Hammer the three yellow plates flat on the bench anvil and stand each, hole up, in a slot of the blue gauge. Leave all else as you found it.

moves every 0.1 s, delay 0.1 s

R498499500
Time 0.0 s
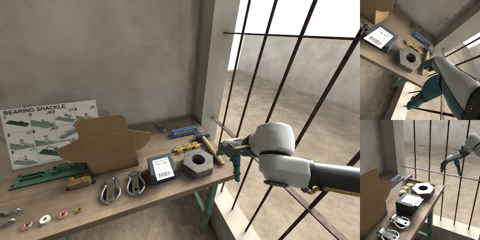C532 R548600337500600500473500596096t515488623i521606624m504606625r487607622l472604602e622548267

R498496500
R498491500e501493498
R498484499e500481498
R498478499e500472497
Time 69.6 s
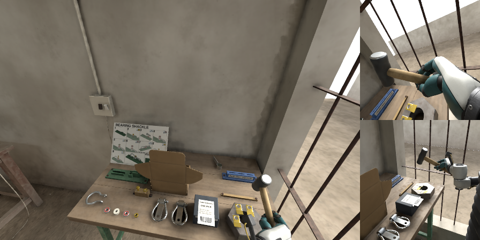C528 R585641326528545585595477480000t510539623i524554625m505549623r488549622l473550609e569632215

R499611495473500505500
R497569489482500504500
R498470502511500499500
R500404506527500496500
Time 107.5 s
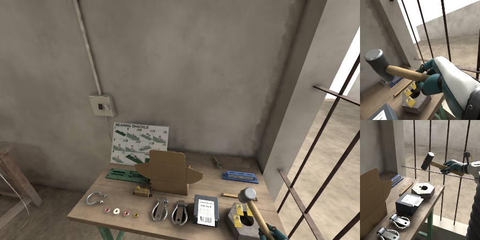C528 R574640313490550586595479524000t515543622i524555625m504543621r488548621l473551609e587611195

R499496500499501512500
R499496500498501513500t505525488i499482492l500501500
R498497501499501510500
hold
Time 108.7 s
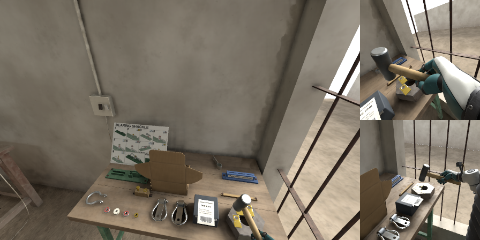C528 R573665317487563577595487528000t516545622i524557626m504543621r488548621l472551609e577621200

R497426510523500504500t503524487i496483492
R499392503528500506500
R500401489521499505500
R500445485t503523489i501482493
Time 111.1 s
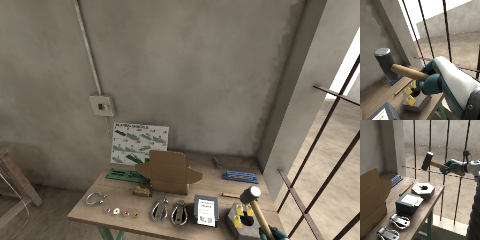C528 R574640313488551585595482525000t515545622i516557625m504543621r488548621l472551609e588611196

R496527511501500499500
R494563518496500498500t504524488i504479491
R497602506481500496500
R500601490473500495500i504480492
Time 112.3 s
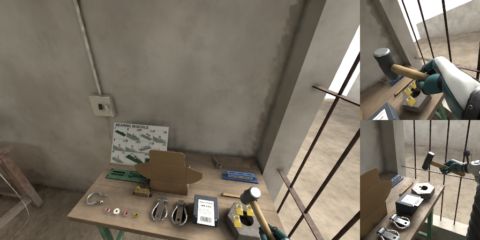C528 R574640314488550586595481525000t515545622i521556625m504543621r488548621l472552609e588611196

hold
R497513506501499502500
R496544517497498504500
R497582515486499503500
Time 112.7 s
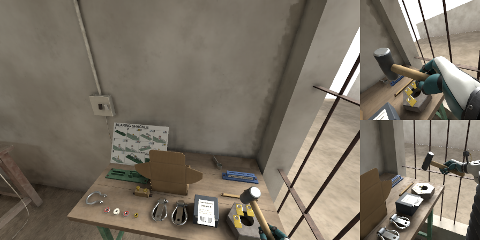C528 R573645315486551585595483526000t515545622i521556625m504543621r488548621l472552609e585615198

R500611497473500498500
R500571490
R497470503510500502500
R498402507526499505500
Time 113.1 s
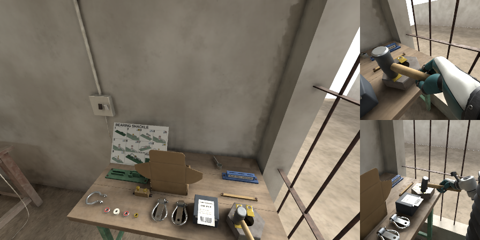C528 R574676315487571570595489529000t515546621i522556625m504544622r488548621l472552609e576622200

R498390496525499505500
R500424484514500503500
R498462490
R497486499
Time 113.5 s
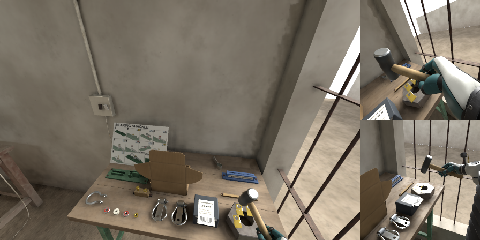C528 R574642315483552584595487527000t515545622i521557626m504543621r488548621l472552609e590610198

R497495502504500500500
hold
hold
R496528510499500502500
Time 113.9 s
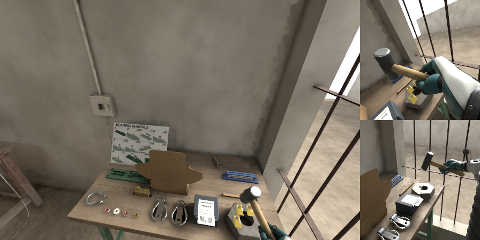C528 R574640314483550585595486527000t515545622i521557626m504543621r488548621l472552609e592609197

R494565517493499503500
R497602505479500499500
R500602490473500496500
R500525494493500499500
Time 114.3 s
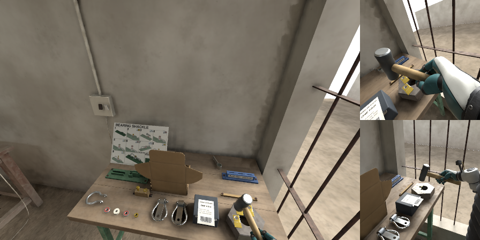C528 R572664318482562577595491529000t516545622i522557626m504543621r488548621l472552609e579620201

R497425510522499504500
R499390503527499505500
R499401488520499505500
R499444484510500503500
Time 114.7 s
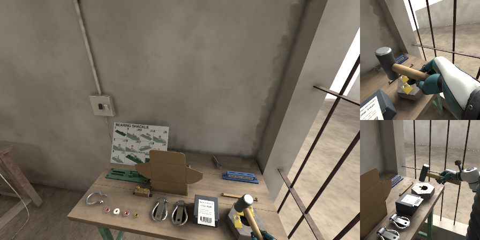C528 R573653318481556581595491529000t516546621i521557625m504543621r488548621l472552609e585616199

R496476495
hold
hold
R498496501
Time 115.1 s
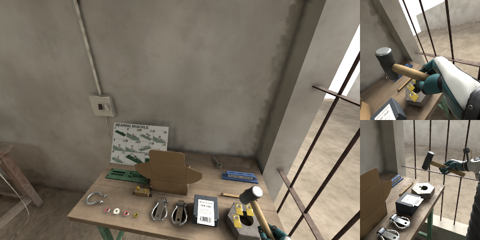C528 R573640314480551584595491529000t515546621i521557625m504543621r488548621l472552609e593608198

hold
hold
R497528510500502496500
R496565518494503491500
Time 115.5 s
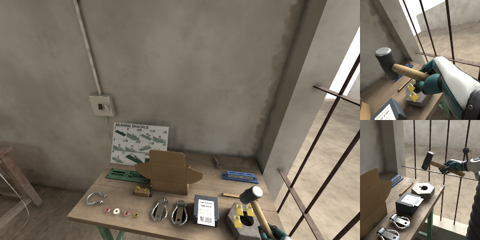C528 R573640314480551584595491529000t515546621i521557625m504543621r488548621l472552609e594607198

R497604506480502490500
R499602490473500493500
R500525494493500499500
R498426510522500504500
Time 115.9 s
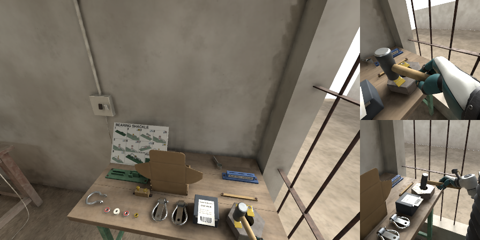C528 R573678315489573567595487529000t516548621i522556625m504544622r488548621l472552609e573624201

R499391503527500505500
R499401488520499504500
R500445484510500502500
R498475495
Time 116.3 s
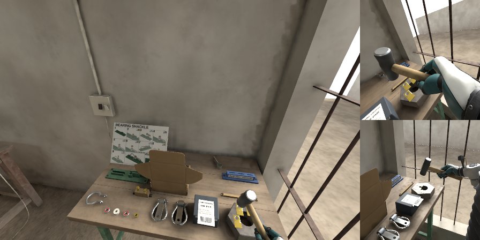C528 R574645315486554583595484526000t515546621i522556625m504543622r488548621l472552609e586614197

R497494501
hold
hold
R496528511499499502500
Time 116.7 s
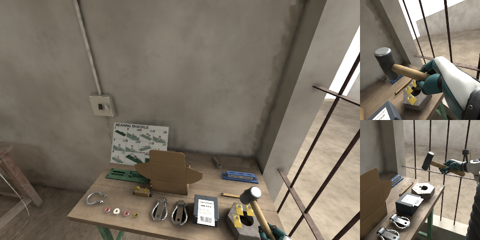C528 R574640314486552584595484526000t515546621i521556625m504544622r488548621l472552609e589611197

R494564519493499503500
R497602506479500499500
R499603490473500496500
R499523494494499500500
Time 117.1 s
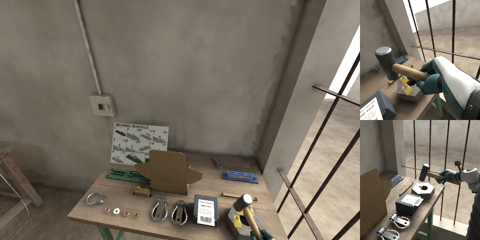C528 R572664319485564576595489528000t516546621i522556625m504544622r488548621l472552609e577622201

R497424510522499505500
R499390503527500505500i498483493
R499400489520500504500
R500443485510500502500
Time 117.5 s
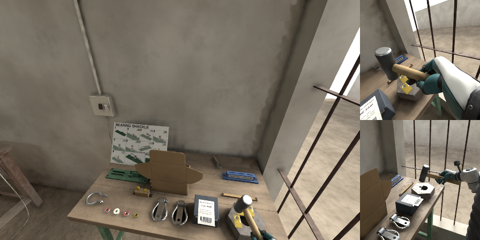C528 R573649317483556581595488528000t515546621i521556625m504544622r488548621l472552609e587613198

R497474495i500481492
hold
hold
hold
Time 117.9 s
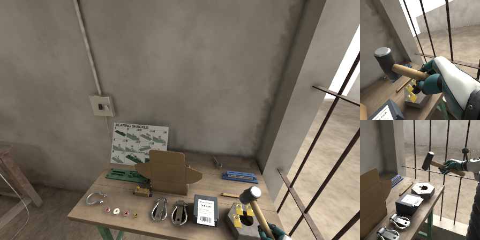C528 R573640315482552583595488528000t516545621i525555625m504543621r488548621l473552609e590610198

R497529511499500502500i493485493
R497566519493500503500
R499604507479501500500
R500604490472500497500
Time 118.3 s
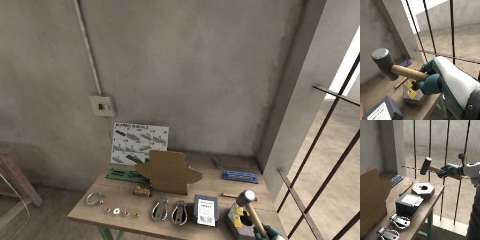C528 R573653319482556581596491528000t515546621i520556625m504543622r488548621l472552609e583617200

R499522494494500500500t503521489i502479492
R497426509522500504500i502481492
R498392503526499504500t503521489
R498399490520499503500i494482493
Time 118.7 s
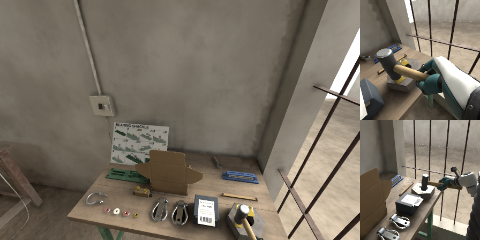C528 R573666318483565574596494528000t516545621i526557626m504543621r488548621l473552609e579621201

R500446485510500502500i498482493
R497475496t503522489i500480492
hold
hold
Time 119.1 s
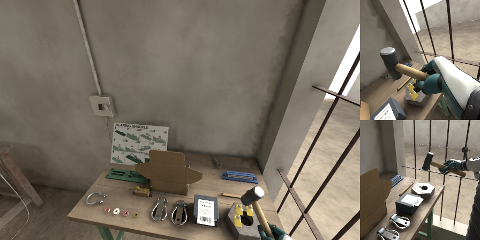C528 R573640315480552583596493528000t515546621i521559626m504544622r488548621l472552609e593609199

R497496501
R498513506502500498500
R497544519500500494500t501522489
R498582517489500491500
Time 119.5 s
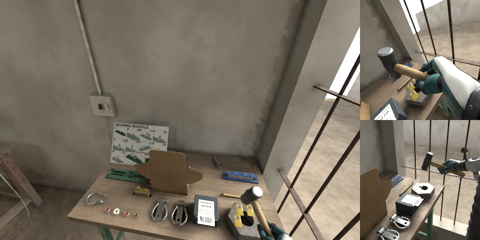C528 R573644317481553583595491528000t516546621i523558626m504544622r488548621l472552609e587615200

R500613498474499491500
R501572490481499496500
R499469503510500502500
R498401508526500504500t503521489
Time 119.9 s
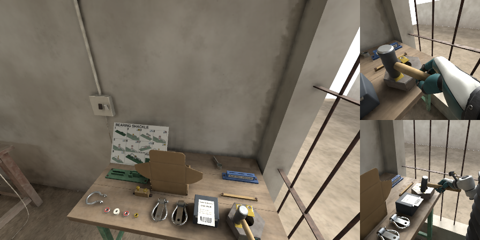C528 R574676318486571569594489531000t515547621i523556625m504544622r488548621l472552609e577623202

R498387497525499505500
R500422484514499503500
R498462489
hold
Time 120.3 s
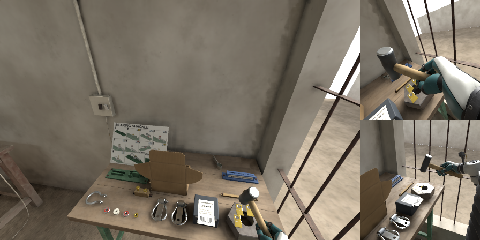C528 R574642317482553583595486529000t515546621i523556625m504544622r488548621l472552609e592611200

R497495502
R497495502
R498500502
R497528510499501502500
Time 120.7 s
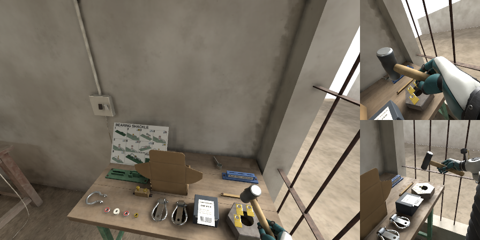C528 R574639317482552584595486529000t515546621i523556625m504544622r488548621l472552609e593610200

R496563516493502502500
R498601504479502498500
R500607489472500496500
R499527494493500499500
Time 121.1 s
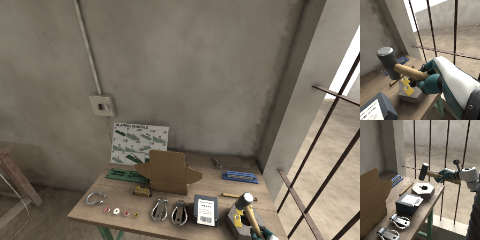C528 R573663321484563576595490528000t516546621i523556625m504544622r488548621l472552609e578622203

R497424510522500504500
R499388503527500505500i497483493
R499401488520499504500
R499445485510500502500
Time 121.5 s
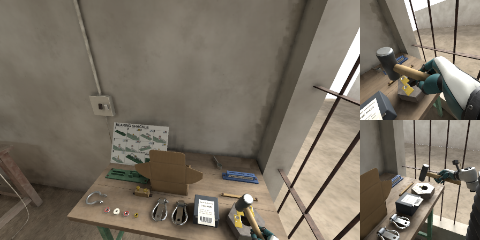C528 R573652320483557580595489528000t516546621i523556625m504544622r488548621l472552609e584618201

R497476495
R497492500
hold
hold
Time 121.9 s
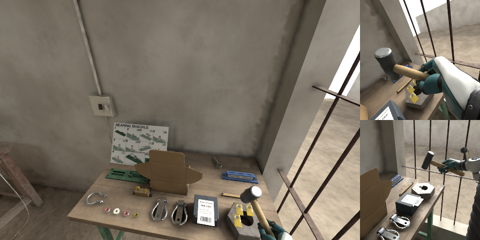C528 R574639317482552583596489527000t516546621i524556625m504543622r488548621l472552609e592610200

R497530513497503503500
R496568522490505504500
R498604510477505500500
R499607491471502496500
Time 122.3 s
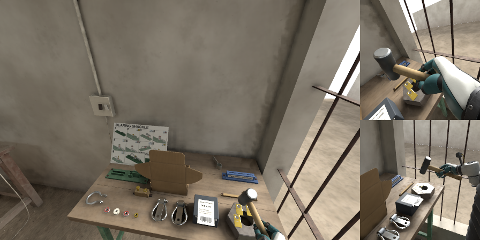C528 R573653321484558580597494524000t516546621i525556625m504544622r488548621l472552609e581620203

R499535493491500499500
R497435510521499504500
R499392506527500505500i495486494
R500393491522500504500i496484493
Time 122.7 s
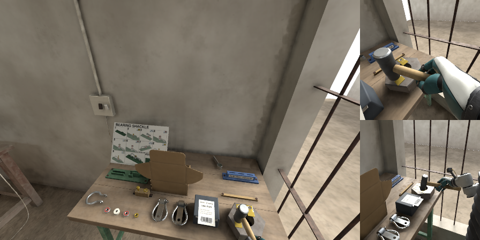C528 R574669320486568572597496523000t515547621i524555625m504544622r488548621l472552609e575625204

R500435484511500502500
R497471493t503521489i499482492
hold
hold
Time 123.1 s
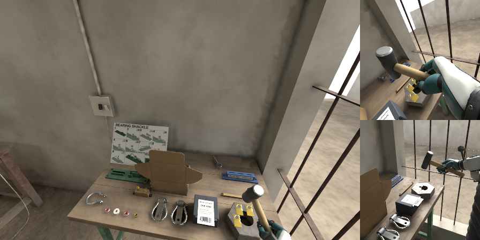C528 R574640318483554582597496523000t516547621i526555625m504543622r488548621l472552609e587615201

Ri494485494
R497508504501500501500
R495538513496498502500
R495574514487498502500
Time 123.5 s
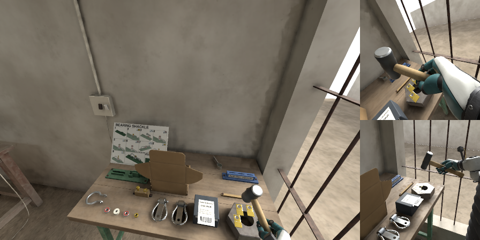C528 R573641318483555582597496523000t516547621i524555625m504543621r488548621l472552609e587615201

R498605499474499498500
R500592488474500496500
R499502498500500500500
R498418509524500504500
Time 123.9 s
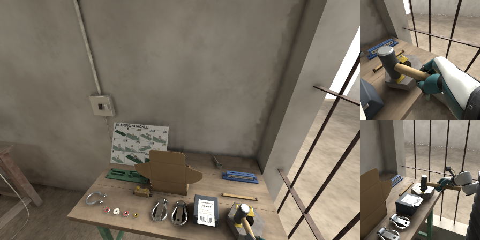C528 R573679319483577562597502525000t516549620i523554625m504544622r488548621l472552609e573626205

R499389502526499505500t504521489
R499404488518499503500i497481492
R499446486509500501500t502521489
R497474494
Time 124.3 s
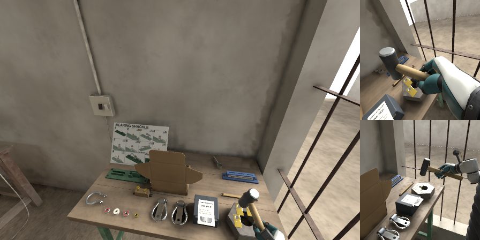C528 R573642318479557579597500526000t516547621i523557626m504543621r488548621l472552609e591613202

hold
hold
hold
R498495501505499497500
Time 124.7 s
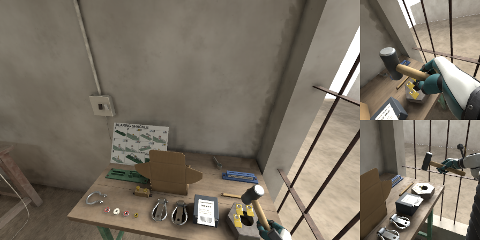C528 R573639318479557580597500526000t516547621i522557626m504543621r488548621l472552609e592612202

R497495501507498494500
R497495502508498493500
R497495502507499494500
R497496502505499496500
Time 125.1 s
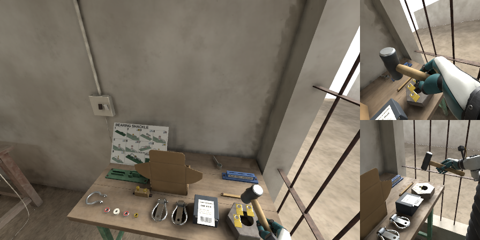C528 R573639318481554582596493527000t516547621i522557626m504543621r488548621l472552609e591612201

hold
hold
hold
R496529510499501501500
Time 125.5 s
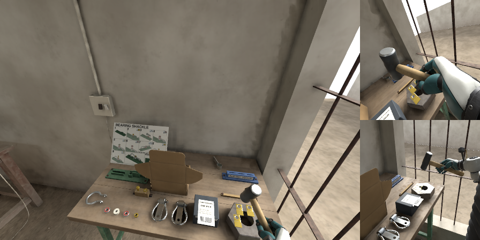C528 R573639319482553583595488528000t516547621i522557626m504543621r488548621l472552609e591613201

R495566516493501500500t501521489
R498605504479501497500
R500606489473500496500
R500526494494500499500
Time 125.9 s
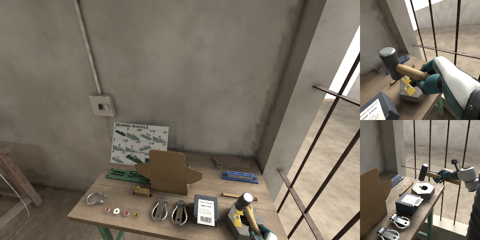C528 R572664322484564575595491529000t516547621i522557625m504543621r488548621l472552609e577624204

R498426510522500504500t503521489
R499390503526500505500i498484493
R499399488519499504500i498482492
R499443485509500502500
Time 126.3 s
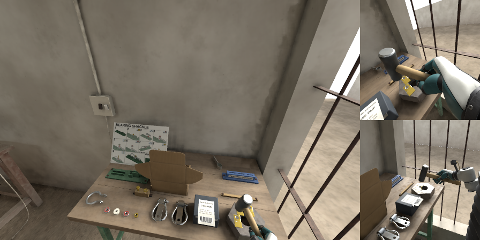C528 R573649321482556581596491528000t516546621i523556625m504543621r488548621l472552609e588615201

R497474494506500501500
hold
R497495502
hold
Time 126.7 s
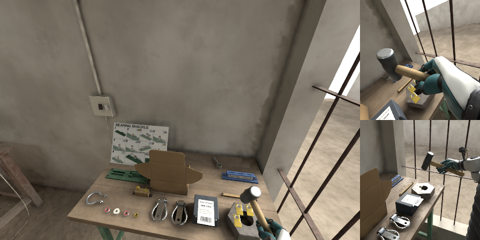C528 R573639319481553583596490528000t516546621i524555625m504543621r488548621l472552609e591612201

hold
R498495500500502504500
R498495501498504507500
R498495501498503506500
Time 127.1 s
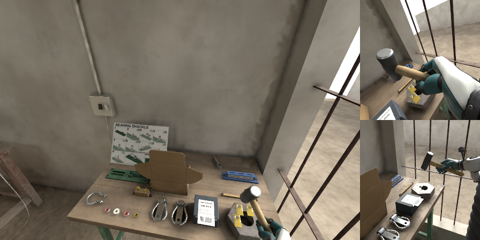C528 R573639319481553583596492527000t516546621i524555625m504543621r488548621l472552609e591613201

hold
hold
hold
hold
